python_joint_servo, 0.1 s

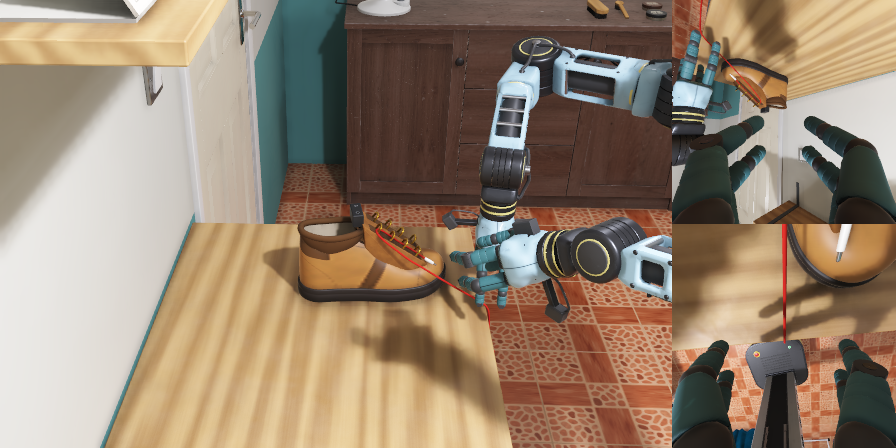R joints 92 47 -106 116 -95 76 -7, 411 -151 67, 0 0 -100, -23 -97 0, 112, tips 19 -66 131, 19 65 132, -19 66 132, -19 -66 131. L joints 118 63 -119 123 -86 21 95, 510 79 261, 50 -70 -50, 81 58 0, 41, tips 19 28 131, 19 -28 131, -19 -29 131, -19 28 131. Torso joints 673. Base. Camera 789 982 875, -8 -86 -51, -100 9 0
right.servo_j([1.608, 0.822, -1.846, 2.024, -1.661, 1.332, -0.131])
right.gripper.move(0.112)
right.move_thumb(0.019, -0.066, 0.131)
right.move_index(0.019, 0.065, 0.132)
right.move_middle(-0.019, 0.066, 0.132)
right.move_ring(-0.019, -0.066, 0.131)
left.servo_j([2.064, 1.097, -2.073, 2.149, -1.499, 0.363, 1.662])
left.gripper.move(0.041)
left.move_thumb(0.019, 0.028, 0.131)
left.move_index(0.019, -0.028, 0.131)
left.move_middle(-0.019, -0.029, 0.131)
left.move_ring(-0.019, 0.028, 0.131)
torso.move(0.673)
base.move(0.000, 0.000, 0.000)

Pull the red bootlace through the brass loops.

right.gripper.move(0.094)
right.move_thumb(0.019, -0.054, 0.131)
right.move_index(0.019, 0.054, 0.131)
right.move_middle(-0.019, 0.054, 0.131)
right.move_ring(-0.019, -0.054, 0.131)
left.gripper.move(0.040)
